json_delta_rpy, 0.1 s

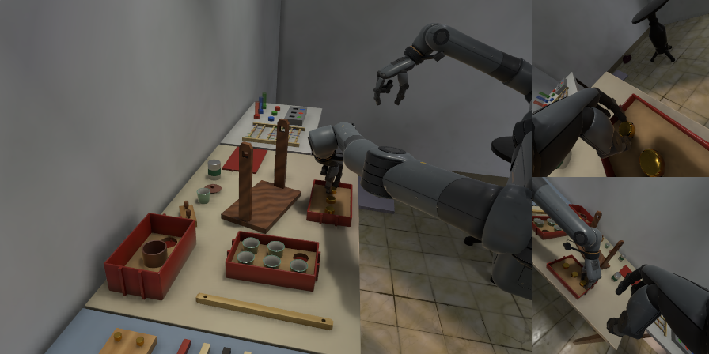R 481 -421 305, 0 -1 -100, 88 48 -1, 28, tips 17 15 123, 26 76 125, 6 43 74, -13 40 67. L 576 -263 37, 0 0 -100, -5 100 0, 16, tips 16 -24 123, 25 -68 125, 6 -45 63, -14 -43 57. Base. Camera 239 816 636, 42 -78 -46, -87 -49 4

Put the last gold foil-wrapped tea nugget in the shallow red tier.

{"left": {"grip": 0.19, "middle": {"middle_x": 0.0, "middle_y": 0.0, "middle_z": 1.2}, "ring": {"ring_x": 0.0, "ring_y": 0.5, "ring_z": 1.5}}}
